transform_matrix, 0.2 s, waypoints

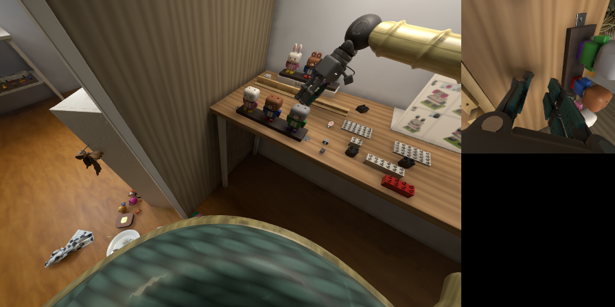R 745 -119 830, -18 42 -89, -61 66 43, 32. Base. Head 15 50. Camera 125 19 1158, 62 17 -77, 26 -97 0
matrix: -0.771 -0.611 -0.179 0.745 -0.622 0.664 0.415 -0.119 -0.135 0.432 -0.892 0.830; gripper: 0.032
base: 0.000 0.000 0.000
head: 0.262 0.872

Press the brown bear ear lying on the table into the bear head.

matrix: -0.932 -0.293 -0.216 0.747 -0.363 0.772 0.522 -0.124 0.014 0.564 -0.825 0.834
head: 0.264 0.872
